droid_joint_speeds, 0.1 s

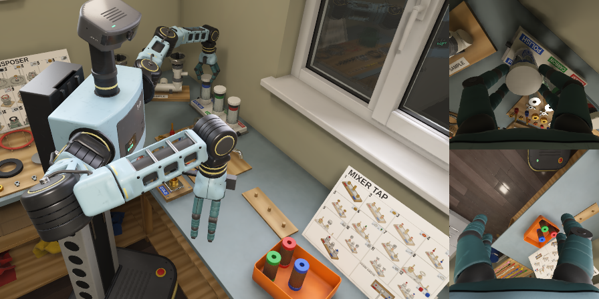R joints 147 59 -123 110 -59 98 135, 401 -266 402, 0 0 -100, 0 100 0, 112, tips 19 -66 131, 19 66 131, -19 66 131, -19 -66 131. L joints 66 100 -88 42 109 -78 110, 182 784 176, 0 0 -100, 98 -18 0, 45, tips 19 30 131, 19 -31 132, -19 -32 132, -19 31 132. Torso joints 721. Base. Camera 487 -843 1061, -9 77 -63, 98 17 8

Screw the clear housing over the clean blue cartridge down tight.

[0.00, 0.00, 0.00, 0.00, 0.00, 0.00, 0.00, 0.00, 0.000, 0.000, 0.000, 0.000, 0.000, 0.000, 0.000, 0.000, 0.000, 0.000, 0.000, 0.000, 0.00, -0.01, -0.02, -0.02, 0.02, 0.01, -0.01, 0.77, 0.000, 0.000, 0.000, 0.000, 0.000, 0.000, 0.000, 0.000, 0.000, 0.000, 0.000, 0.000, 0.000, 0.000, 0.000, 0.00]
